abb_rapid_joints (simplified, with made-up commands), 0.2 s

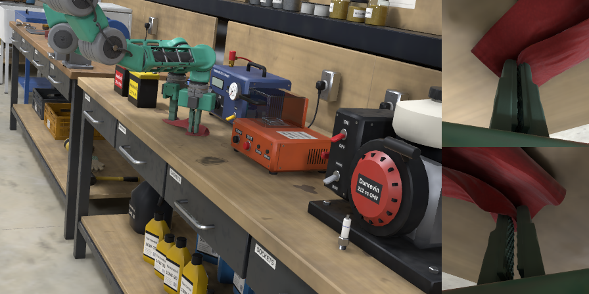R joints -20 -16 43 62 145 109 117, 411 -87 3, 0 0 -100, 74 -67 0, 7. L joints -21 0 5 89 141 116 120, 401 80 2, 0 0 -100, -67 -74 0, 2. Torso joints 468. Base. Camera -396 -1895 486, 44 86 -25, 90 -42 12
T_ROB_R: MoveAbsJ [-19.9,-16.0,42.8,62.5,145.1,108.9,117.0], v10, fine, tool0;
T_ROB_R: g_MoveTo 6.6;
T_ROB_L: MoveAbsJ [-21.3,0.1,5.2,89.4,141.1,116.3,120.3], v10, fine, tool0;
T_ROB_L: g_MoveTo 1.7;
Set_torso [467.7];
Set_base [0.0,0.0,0.0];

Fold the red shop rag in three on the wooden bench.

T_ROB_R: MoveAbsJ [-20.0,-16.2,42.8,62.6,145.2,108.7,117.0], v10, fine, tool0;
T_ROB_R: g_MoveTo 13.9;
T_ROB_L: MoveAbsJ [-21.3,-0.2,5.2,89.6,141.1,116.2,120.3], v10, fine, tool0;
T_ROB_L: g_MoveTo 13.8;
Set_base [0.0,0.1,0.0];
